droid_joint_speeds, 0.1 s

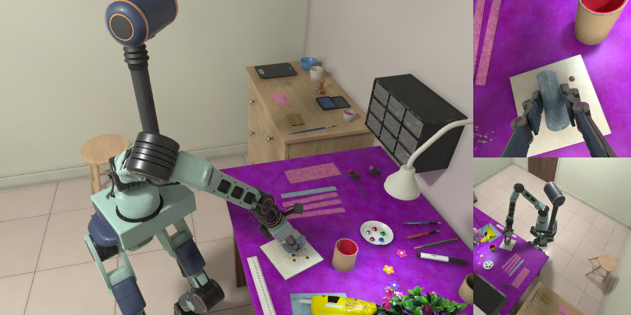R joints 14 47 55 124 -76 15 -160, 394 334 803, 11 46 -88, 97 -23 0, 32. Torso joints 291. Camera 909 -296 1776, -62 49 -61, 64 77 -3

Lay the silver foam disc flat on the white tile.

[-0.18, -0.04, -0.28, 0.03, -0.29, -0.21, 0.30, 0.77, 0.000]
